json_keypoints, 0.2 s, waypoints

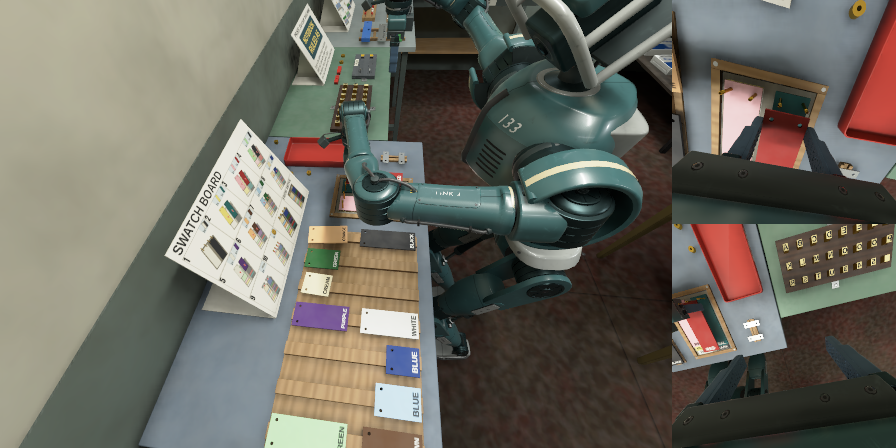R 333 -377 1088, 0 0 -100, -1 -100 0, 110. L 426 -105 864, 0 1 -100, 0 -100 -1, 57. Base. Camera 361 584 1515, 12 -60 -79, -99 -13 -5
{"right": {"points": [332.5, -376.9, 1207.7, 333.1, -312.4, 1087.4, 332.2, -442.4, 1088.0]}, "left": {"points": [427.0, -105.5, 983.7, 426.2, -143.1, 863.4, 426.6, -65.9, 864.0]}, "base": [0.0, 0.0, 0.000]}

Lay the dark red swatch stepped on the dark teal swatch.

{"right": {"points": [332.5, -376.6, 1207.6, 333.1, -312.2, 1087.4, 332.2, -442.1, 1087.9]}, "left": {"points": [425.9, -111.6, 983.8, 425.3, -144.1, 863.7, 425.6, -78.0, 864.0]}, "base": [-0.1, 0.0, 0.000]}
